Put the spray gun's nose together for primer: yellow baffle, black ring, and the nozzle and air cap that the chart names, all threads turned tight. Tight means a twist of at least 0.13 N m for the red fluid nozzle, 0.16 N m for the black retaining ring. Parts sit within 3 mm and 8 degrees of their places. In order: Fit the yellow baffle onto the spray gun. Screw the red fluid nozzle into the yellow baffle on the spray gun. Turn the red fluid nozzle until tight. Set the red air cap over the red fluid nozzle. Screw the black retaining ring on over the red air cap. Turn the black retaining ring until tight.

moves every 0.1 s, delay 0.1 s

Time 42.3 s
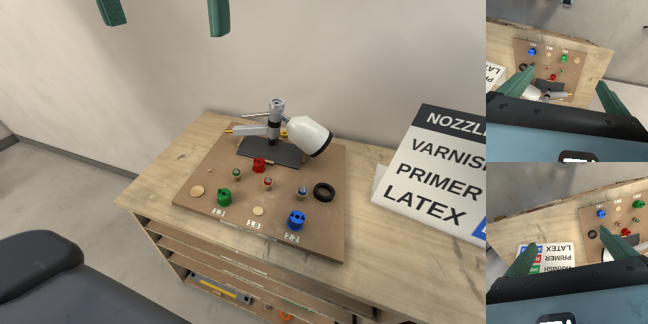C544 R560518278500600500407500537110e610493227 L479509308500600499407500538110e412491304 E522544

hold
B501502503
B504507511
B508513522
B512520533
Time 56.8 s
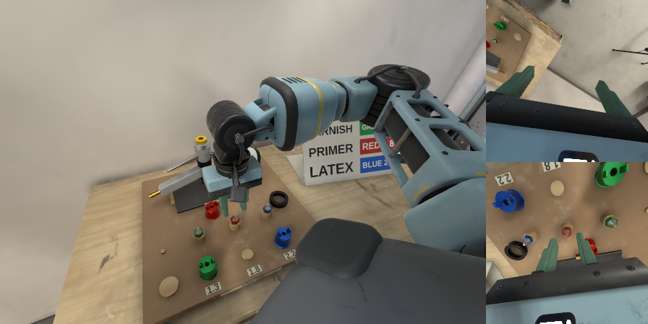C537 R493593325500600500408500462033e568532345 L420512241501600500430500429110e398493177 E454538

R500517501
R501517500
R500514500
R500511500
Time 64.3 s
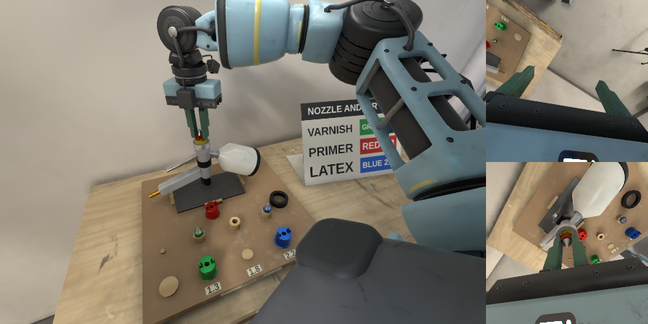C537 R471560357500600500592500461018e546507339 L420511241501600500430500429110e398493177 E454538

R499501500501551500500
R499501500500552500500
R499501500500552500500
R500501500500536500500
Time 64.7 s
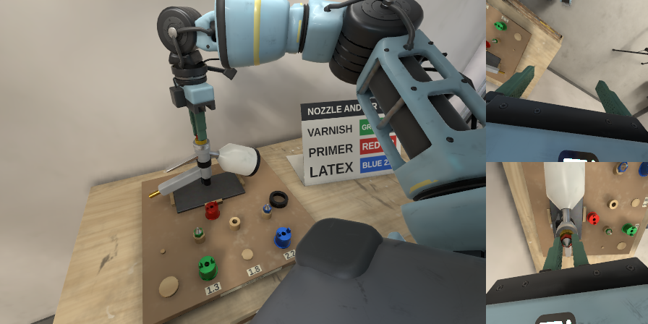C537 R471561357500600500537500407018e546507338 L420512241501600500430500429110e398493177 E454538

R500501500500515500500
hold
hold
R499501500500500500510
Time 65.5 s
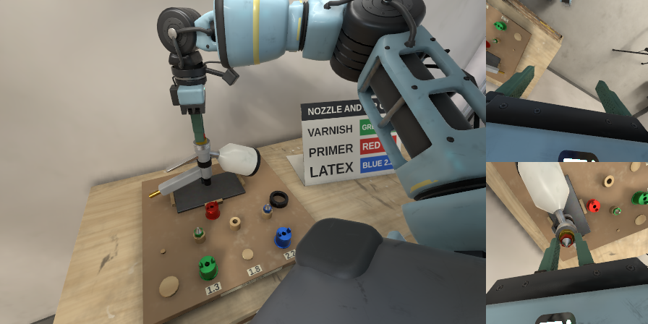C537 R471561357500600500514500401028e547506338 L420512241501600500430500429110e398493177 E454538

R500500500500474500500e502511505
R500501500500457500500
R501501500500451500500
R500499500500450500500
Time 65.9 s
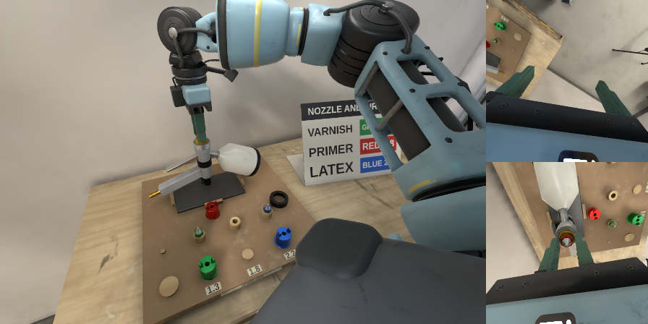C537 R471561357500600500557500418028e547511340 L420511241501600500430500429110e398493177 E454538

R500499500500450500500
R500500500500450500500e500504502
R500501500500450500500
R500501500500449500500
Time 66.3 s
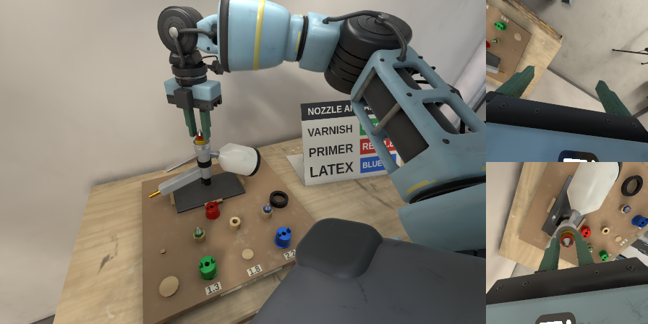C537 R471560357500600500598500481028e547513341 L420512241501600500430500429110e398493177 E454538

R500500500500449500500
R500499500499450500500e499503501
R500500500500450500500
R500500500500450500500
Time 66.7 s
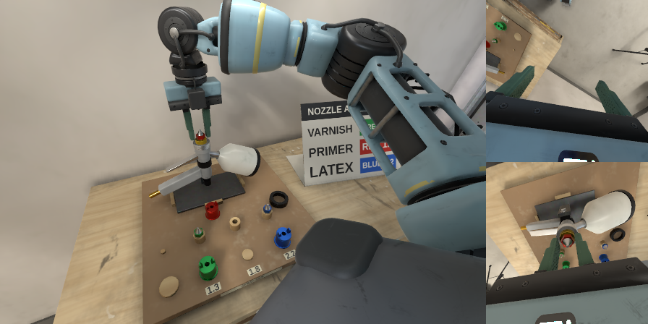C537 R471561357500600500584500555028e547515342 L420512241501600500430500429110e398493177 E454538

R500500500500450500500e499503501
R500500500500450500500e500500500
R500500500500449500500
R500500500500449500500
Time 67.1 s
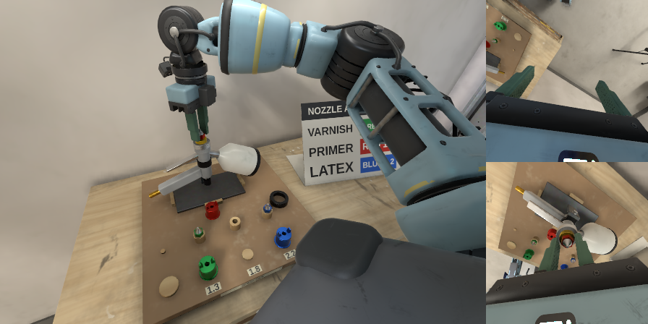C537 R471560357500600500512500599028e547517343 L420511241501600500430500429110e398493177 E454538

R500500500500450500500e499502501
R500500500500450500500
R500500500500450500500
R500500500500450499500
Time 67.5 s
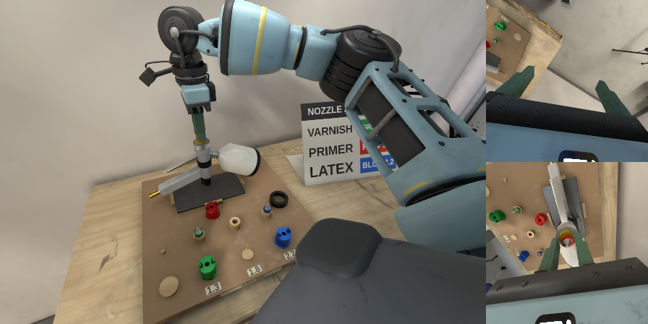C537 R471560357500600500447499585028e547519343 L420512241501600500430500429110e398493177 E454538

R500500500500450499500
R500500500499450500500e501501500
R500500500499450500500
R500499500500449500500
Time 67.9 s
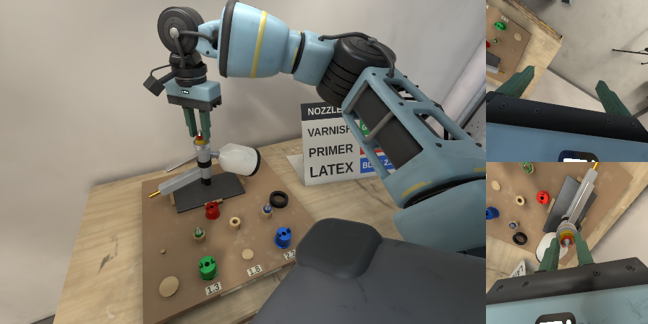C537 R472560357500600500403500524028e547520343 L420512241501600500430500429110e398493177 E454538

R500500500500449500500
R500500500500453500500
R500501500500462500500
R500500500500473500500e500500500
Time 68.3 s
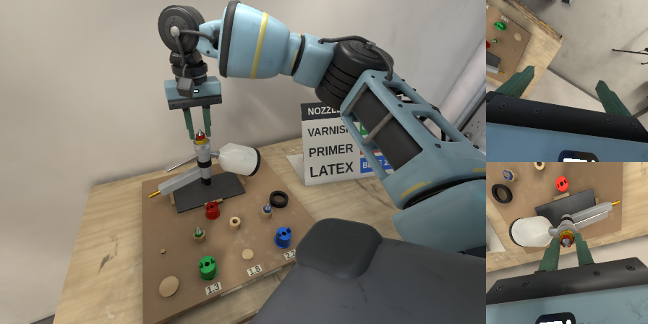C537 R471560357499600500415500448028e546522344 L420511241501600500430500429110e398493177 E454538

R500500500500486499500
hold
R500500500500500500500
R500500500500501500481
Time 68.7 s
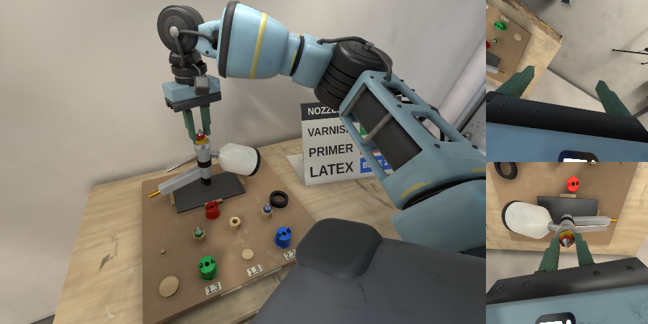C537 R471560357500600500422500437028e546522344 L420511241501600500430500429110e398493177 E454538

hold
hold
hold
R500500500500506501500
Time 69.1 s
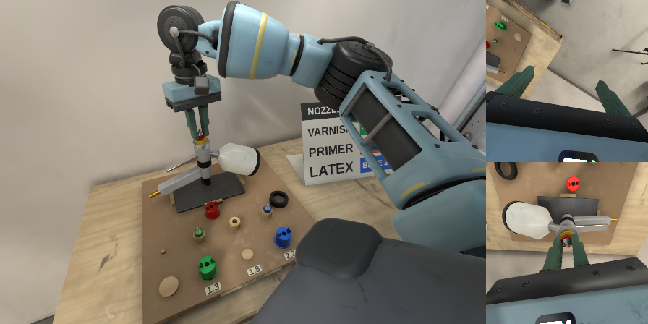C537 R471560357500600500422500438018e546522344 L420511241501600500430500429110e398493177 E454538

R500500500500527501500
R499500500500546500500
R499500500500552500500e500493498
R499500500500553500500
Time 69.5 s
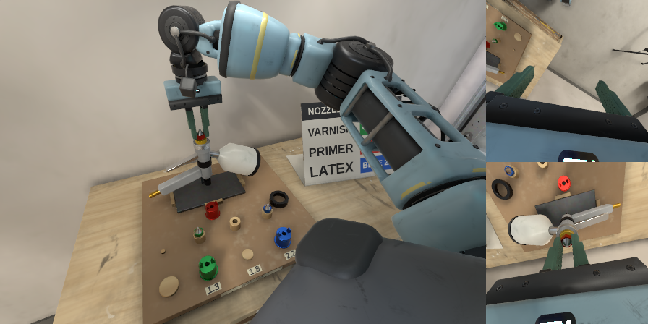C537 R471560357500600500402500481018e546521344 L420511241501600500430500429110e398493177 E454538

R500500500500553500500
R500500500500553500500
R499500500501553500500
R499500500501553500500e501494498
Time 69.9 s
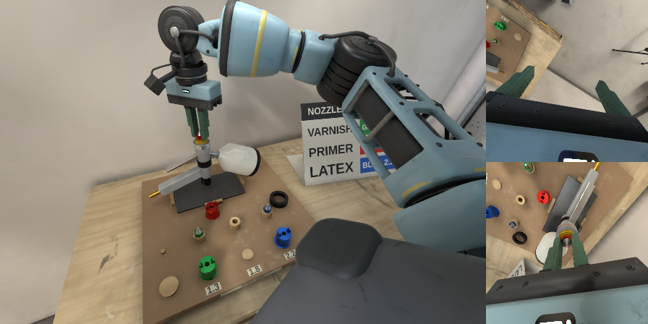C537 R472560357500600500425500567018e546519343 L420512241501600500430500429110e398493177 E454538

R499500500501553500500
R499500500501553500500
R499500500501553500500e501495498
R499500500501553500500
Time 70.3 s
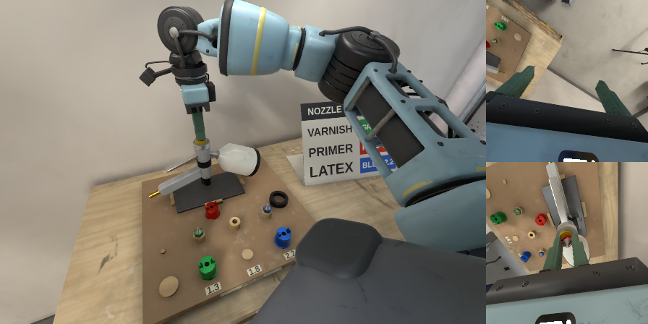C537 R471560357500600500487500599018e546517343 L420512241501600500430500429110e398493177 E454538

R499500500501553500500
R499500500501553500500e501492497
R499500500501553500500
R499500500501553500500
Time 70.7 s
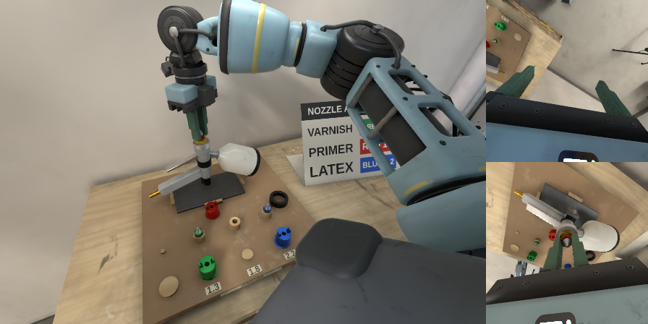C537 R471560357500600499563500577018e547514342 L420511241501600500430500429110e398493177 E454538

R499500500501553500500
R499500500501553500500e501493497
R499500500501553500500
R499500500501553500500
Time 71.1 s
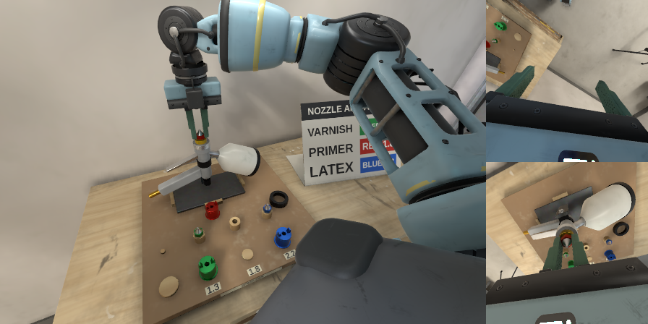C537 R471560357500600500600500507018e547512341 L420511241501600500430500429110e398493177 E454538

R499500500500554500500e500493497
R499500500500554500500
R499500500500553500500
R499500500500553500500
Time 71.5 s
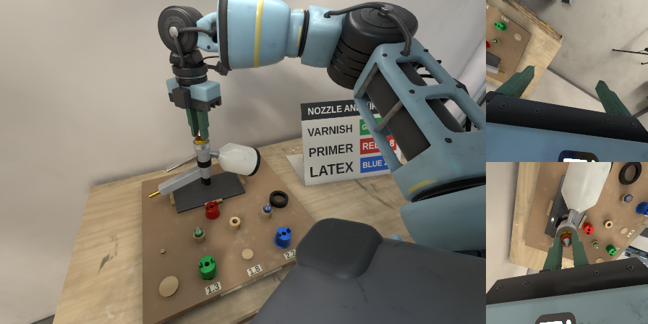C537 R471560357500600500573500431018e547509340 L420511241501600500430500429110e398493177 E454538

R499500500500553500500e499490495
R499500500500546500500
R499500500500526500500
hold
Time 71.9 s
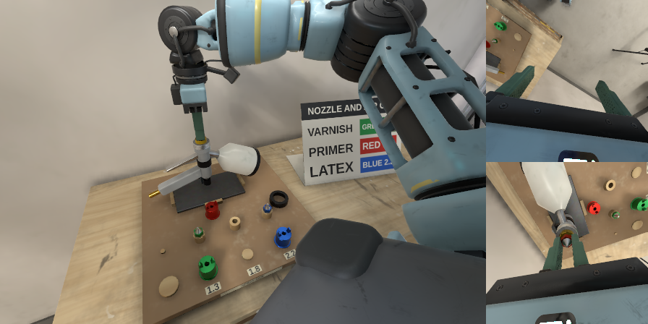C537 R472560357500600500508500400018e547506338 L420511241501600500430500429110e398493177 E454538

hold
R499500500500499500510
hold
hold
hold
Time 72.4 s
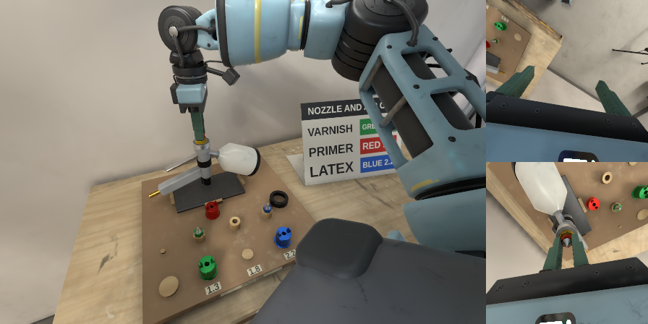C537 R471560357500600500507500400018e547506338 L420511241501600500430500429110e398493177 E454538

hold
hold
hold
R501500500500485500500e501509505
R501501500500464500500
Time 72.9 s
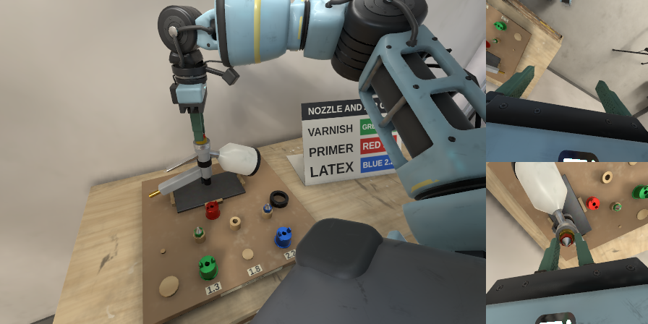C537 R471560357500600500511500401028e547508339 L420511241501600500430500429110e398493177 E454538

R500501500500452500500
R500500499500450500500
R500500500500450500500
R500500500500450500500
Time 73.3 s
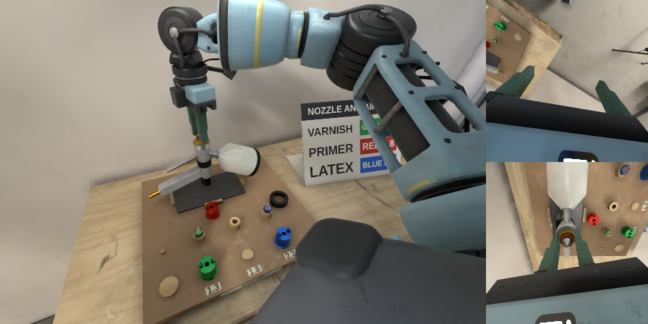C537 R471561357500600499580500439028e547512341 L420512241501600500430500429110e398493177 E454538

R500500501500450500500
R500500500500449500500
R500500500500450500500e500503501
R500500500500450500500
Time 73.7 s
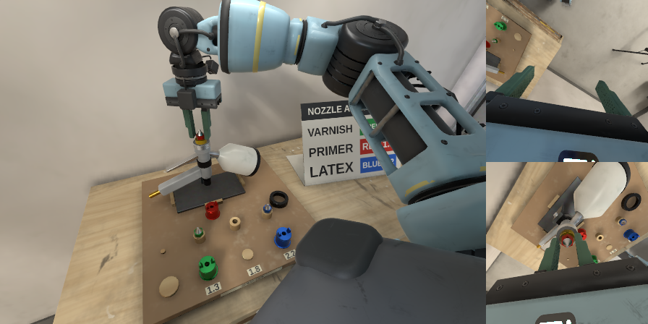C537 R471561357500600500600500503028e547515342 L420512241501600500430500429110e398493177 E454538

R500500500500449500500
R500501500500450500500
R500500500500450500500e500501500
R500500500500450500500
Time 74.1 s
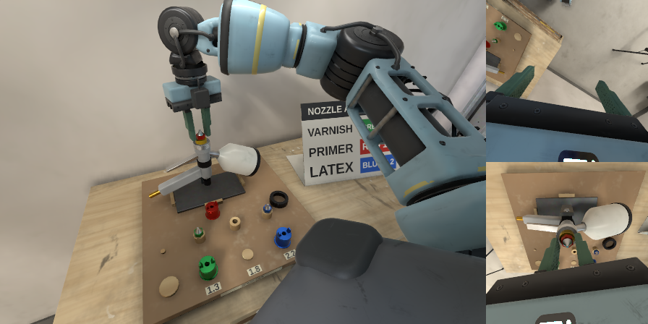C537 R471561357500600500570500572028e547516342 L420511241501600500430500429110e398493177 E454538

R500499499500450500500e500500500
R500500500500450500500
R500500500500450500500
R500501500499449500500
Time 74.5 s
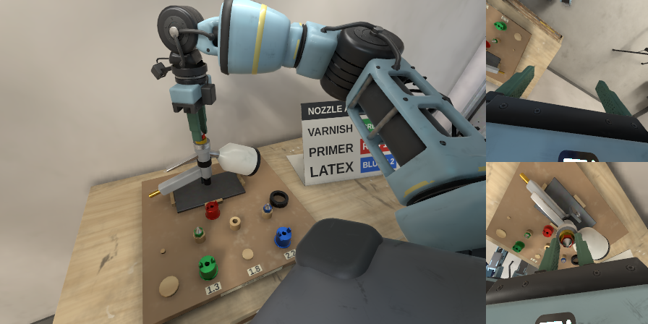C537 R471560357500600500500500600028e547518343 L420511241501600500430500429110e398493177 E454538

R500500500499449500500e500503501
R500500500500450500500
R500500500500450500500
R500501500500450500500
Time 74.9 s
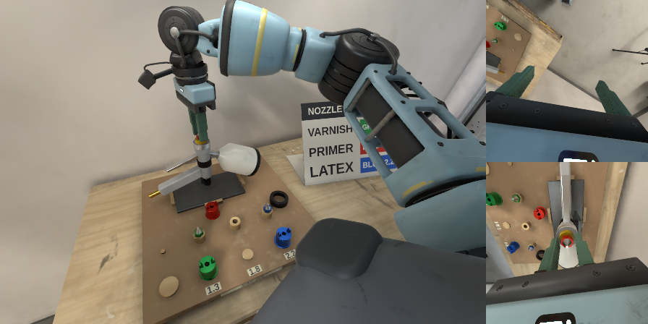C537 R471560357500600500430500571028e546520343 L420511241501600500430500429110e398493177 E454538

R500500501500450500500e499503501
R500500500500450500500
R500500500500450500500
R500500500500450499500e499501500
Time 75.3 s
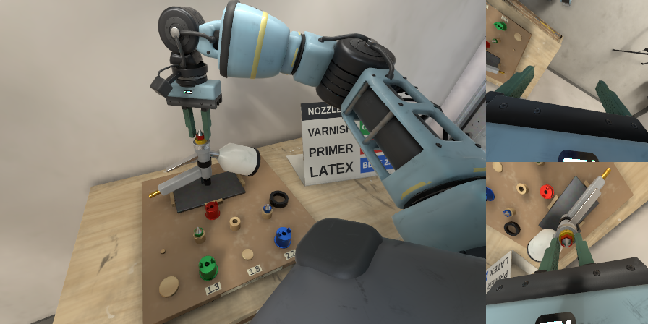C537 R471561357499600500400499502028e546522344 L420511241501600500430500429110e398493177 E454538

R500500500500456499500
R500499500500466500500
R500500500500480500500
hold
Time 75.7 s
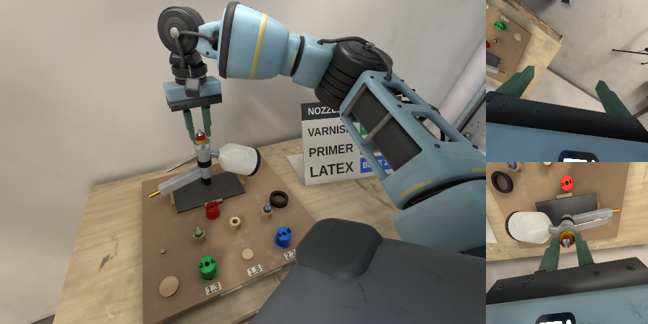C537 R472560357500600500416500446028e546522344 L420511241501600500430500429110e398493177 E454538

hold
R500500500500500500481
hold
hold
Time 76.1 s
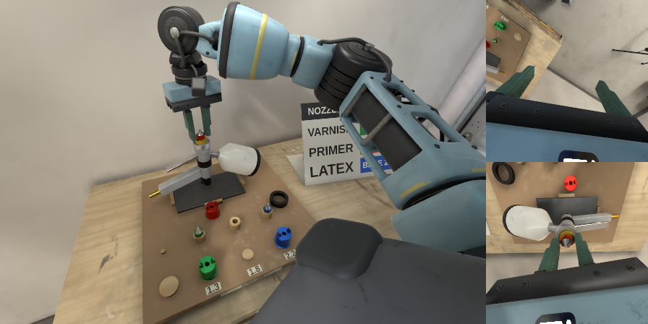C537 R472560357500600501418500443019e546522344 L420511241501600500430500429110e398493177 E454538

hold
R500500500499501500500
R500500500500516500500
R500500500500538500500
